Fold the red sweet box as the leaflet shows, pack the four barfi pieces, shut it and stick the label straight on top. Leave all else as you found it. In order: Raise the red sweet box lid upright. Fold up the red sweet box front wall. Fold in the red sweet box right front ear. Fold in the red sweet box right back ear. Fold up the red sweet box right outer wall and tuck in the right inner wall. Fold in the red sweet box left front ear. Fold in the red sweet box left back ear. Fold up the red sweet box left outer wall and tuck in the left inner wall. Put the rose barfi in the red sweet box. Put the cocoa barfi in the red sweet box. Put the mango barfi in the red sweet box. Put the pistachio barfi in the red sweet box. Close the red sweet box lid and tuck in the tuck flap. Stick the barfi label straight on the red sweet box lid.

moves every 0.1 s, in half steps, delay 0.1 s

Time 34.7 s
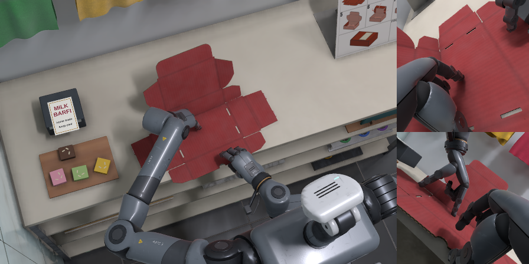C570 R546942387464581547451441564018t517521624i525568625m506544575r487540567e665921355 L511944408494600496418493444071t517513622i529394623m506456575r487460567e470890314

R492506517 Li498519504
Rt499507499 L493548489i498518504
R494504517t499509499 L493548489
R492504517t499510499
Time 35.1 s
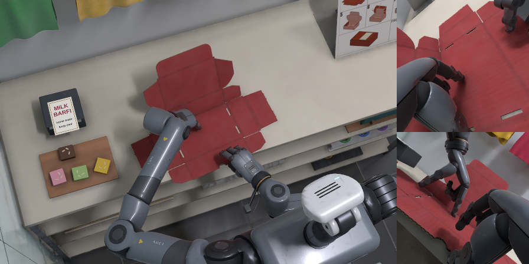C570 R546942388464581547451441565021t517519624i525568625m506544575r487540567e664921355 L512944408493600496418492443071t517513622i529394624m506456575r487460567e470890314

R492502517t499511499 L495548489
R494498517t499513498
R494496517t499514498
R494494517t500516497 Li498520505
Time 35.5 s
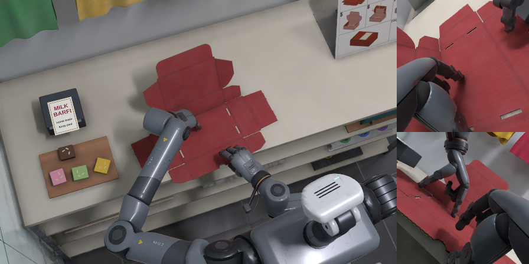C570 R546942388464581546451442565022t517517624i525568625m506544575r487540567e664921356 L512944408494600496418493443071t517513622i529394623m506456575r487460567e470890314

R494492517502502500500t500517497
R494490519500502498500t500519497
R492488519496500496500t500520496
R490488521493500495500t500521496
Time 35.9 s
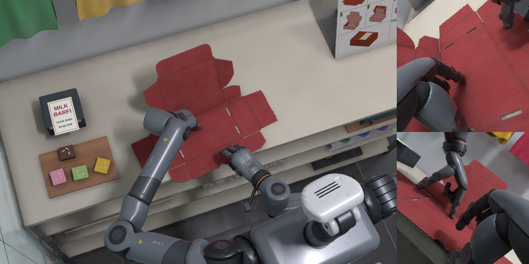C570 R546940388465582546451443566022t517518624i525568625m506544575r487540567e664921355 L512944408493600496418492443070t517513622i529395624m506456575r487460567e470890314

R488488522493500493500t500521496 L491548489
R489486523493500493500t499522495 Li498518504
R487484528493500493500
R485484530491502493500t500522495
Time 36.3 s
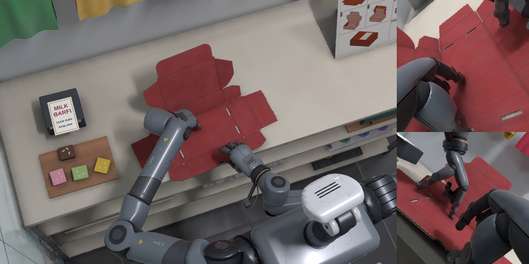C570 R546937389469586541449449569020t517520624i525568625m506544575r487540567e661922356 L512944408493600496418492443070t517513622i529396624m506456575r487460567e470890314

R485486530489502491500t500520495 L489548489
R484486532489500489500 Li498515503
R480486537488500487500t501520495 Li499513502
R478490539488500487500e462502533 Li499512502
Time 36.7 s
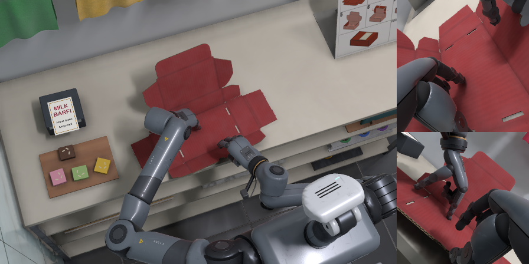C570 R544932392475591532446460574015t516525623i525568625m506544575r487540567e655923359 L512943408493600496418492443069t517513622i529398625m506456575r487460567e470890314

R480494537489500489500t501516496 L487550489i499511502e501498510
R485496526489500491500t502510498 Li499509502
R495492507t502505499 Li499508502
R504490485t502502500 L487548491i499507501
